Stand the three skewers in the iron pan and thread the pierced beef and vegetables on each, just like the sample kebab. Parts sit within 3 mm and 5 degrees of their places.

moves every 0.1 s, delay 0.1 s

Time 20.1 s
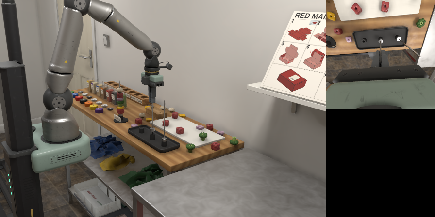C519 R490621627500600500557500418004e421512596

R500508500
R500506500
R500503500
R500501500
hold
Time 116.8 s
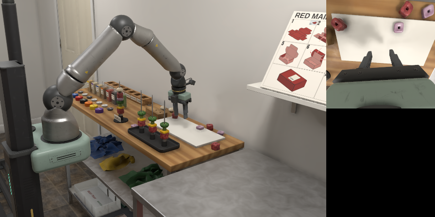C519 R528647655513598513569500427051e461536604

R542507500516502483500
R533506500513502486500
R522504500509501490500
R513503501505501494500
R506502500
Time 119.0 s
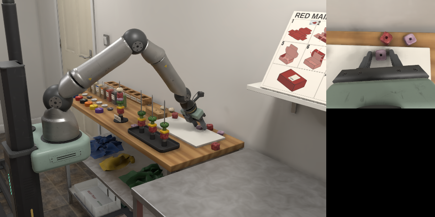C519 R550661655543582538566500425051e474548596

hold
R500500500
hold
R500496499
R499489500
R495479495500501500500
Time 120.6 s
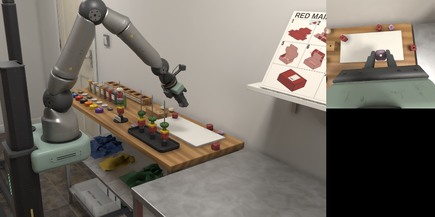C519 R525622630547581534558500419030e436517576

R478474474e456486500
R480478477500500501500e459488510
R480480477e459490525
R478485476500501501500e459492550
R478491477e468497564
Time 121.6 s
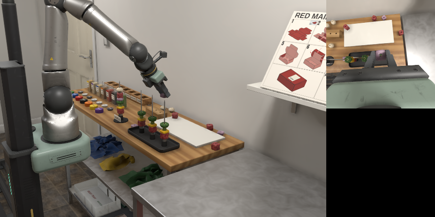C519 R505606608547582533557500418030e401509599

hold
R500504500
R500509500
R500511499
R500511500
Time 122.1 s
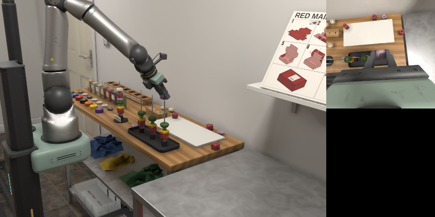C519 R505609608547582533557500418030e403509597

R500515500
R500520500
R500526499
R500531500
R500533500
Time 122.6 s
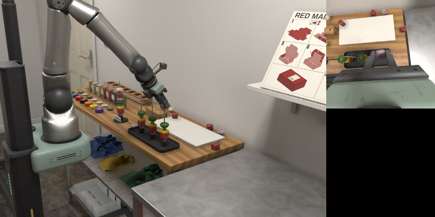C519 R505620608547582533557500418030e410510579

R500531500
R499525500
R500519500
R500512500
R499507500
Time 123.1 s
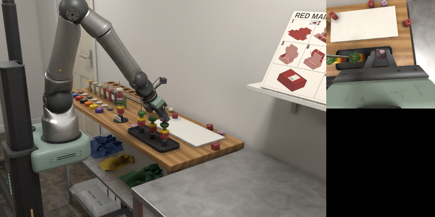C519 R505634608547582533557500418030e425516561

R499503500
R500501500
hold
hold
R500500500500500500513
hold
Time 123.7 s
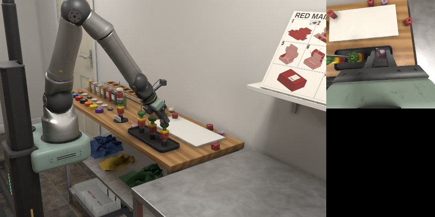C519 R505635608547582533557500418030e427518560

hold
hold
R501499500
R504494502499499501500
R508489505498498503500
R514485509497497504500
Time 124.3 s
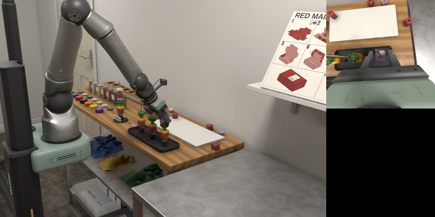C519 R506634608546582533557500418043e426517562

R520481510496496504500e500494534
R523481511496496505500e505499523
R529488514496495505500
R538497519497493504500
R544510523498491502500
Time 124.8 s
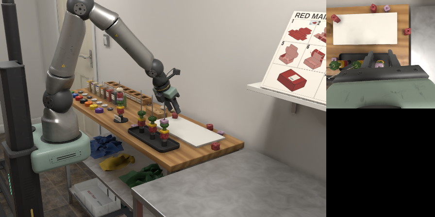C519 R517625614537588530563500423043e429515578

R546520525500491500500
R547526527502491498500
R547527527503491497500
R546527526503491497500
R546527526504490496500
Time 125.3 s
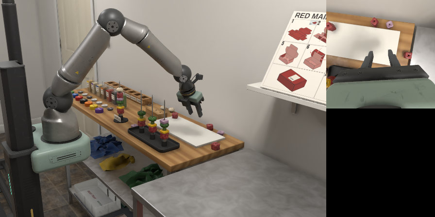C519 R542636628531588536576500435043e457531579

R547526527505490496500
R545524526505491497500
R539521523504493497500
R532517518504494497500
R522511512503496498500
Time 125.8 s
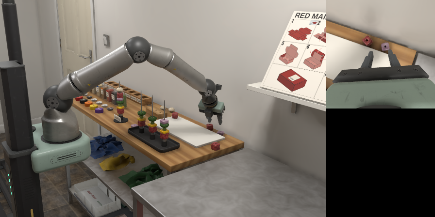C519 R567650641527584547586500449043e479556580

R513506506502498499500
R506501504
R502501502501499499500
hold
hold
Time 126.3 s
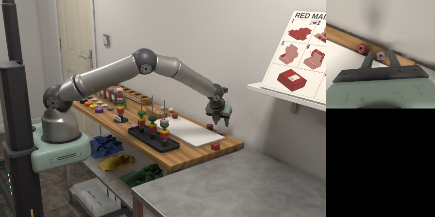C519 R574653645527582551588500453043e484565582

R500499500
hold
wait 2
R500508501500499500500
R500516501500498500500
R500520501500498500500
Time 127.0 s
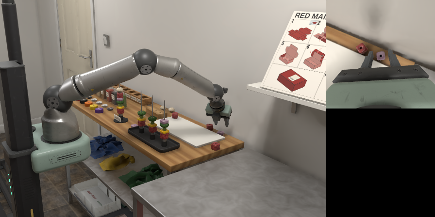C519 R574654645527582551589500454043e484566581

R499519500
R500514500
R500509500
hold
R500501500
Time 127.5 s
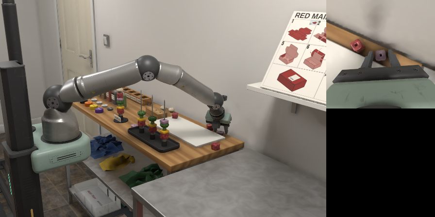C519 R573663645526582551589500455043e486571581

hold
hold
R500500500500499500485
hold
R500500500500500500500
hold
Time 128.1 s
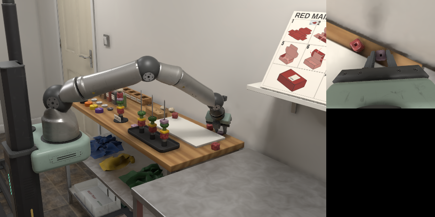C519 R574663645525582552590500456031e486572581

R499499500
R499493500500501500500
R497484500500503500500
R486474500500510500500
R474468500500518500500
R465465501500524500500
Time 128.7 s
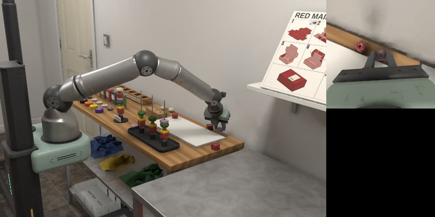C519 R571657645529582550586500449031e483564581

R461468500499527501500
R459470499499527501500
R460470499500527500500
R465473499500524500500
R469477500499521500500e452474542
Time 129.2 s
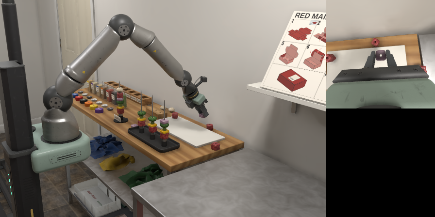C519 R550639645549582530552500415031e458532599

R472480499499519501500
R473480500500518500500
R473481501499518500500e455490534
R472481501499518501500e457493529
R471480500499519500500e456495525
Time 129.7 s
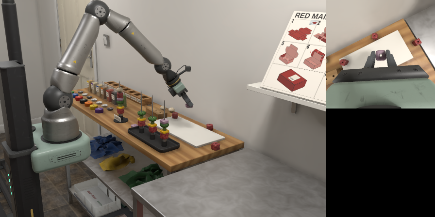C519 R533627645556582511518501402031e433522619

R469479500499520500500e457496519
R466478500499521500500e460495512
R461477500499524500500e459495508
R456475500499527500500e459497506
R454476501498528500500e462499504
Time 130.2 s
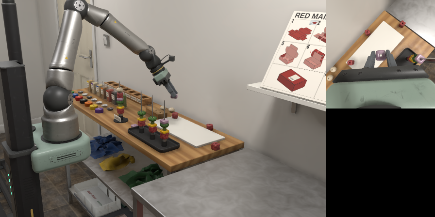C519 R515616645556582489478501402031e410518627

R453478501498529500500
R452482501499529500500
R452486502499527500500
R458492501498524500500
R467496501498519500500
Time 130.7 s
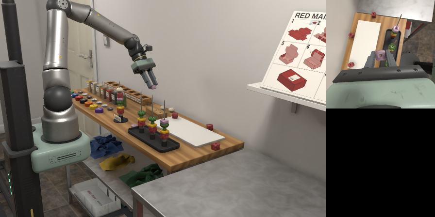C519 R489605645542583462432501427031e393518627

R477499501499513500500
R486500501499508500500
R494500501
R499500501
hold
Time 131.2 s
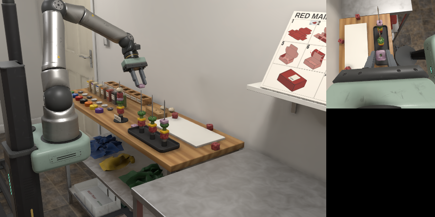C519 R477605646533582453418500443031e388519630

R500500500
R500501500
R500505500
R500509500
R500511500
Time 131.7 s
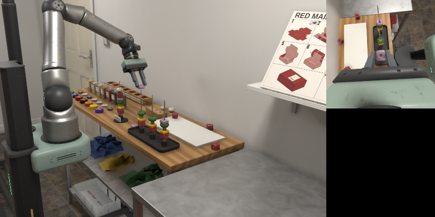C519 R477606646533582453418500443031e388520631

R500512500
R500516500
R500521501
R500527500
R500531500
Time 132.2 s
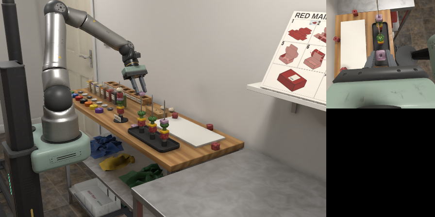C519 R478616646533582452418500443031e389522636

R500532500
R500530500
R499525500
R500518500
R500511500
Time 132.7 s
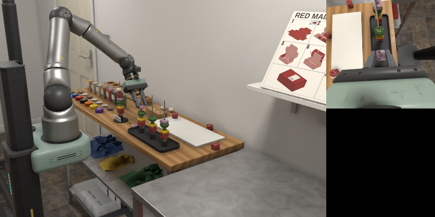C519 R477632646533582452418500443031e390529646

R500506500
R499503500
hold
R500500500
hold
R500500501500501500520
